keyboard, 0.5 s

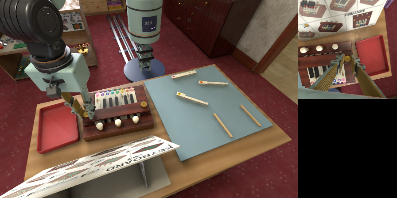R -236 463 297, 0 100 0, -100 0 2, 27. Camera 1332, 2 78 62, 100 -2 0

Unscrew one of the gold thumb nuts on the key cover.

> r1 q17 x10
